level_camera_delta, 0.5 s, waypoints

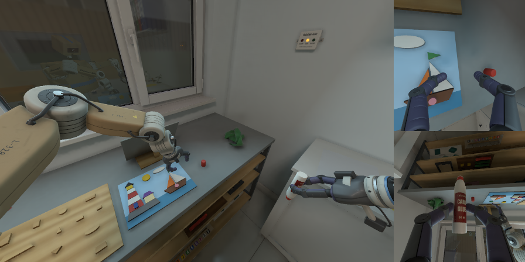R 312 353 257, -34 71 62, -88 0 -48, 19, tips 0 -17 146, 0 18 146. L -82 476 462, 17 90 41, 79 -37 49, 53, tips 0 37 146, 0 -33 147. Base. Head 14 31. Camera 544, 0 52 85, 100 0 0

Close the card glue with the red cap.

R499500500500499500484t500521491i500468483 L570505515534564530494t500496500i500501500 B500500500
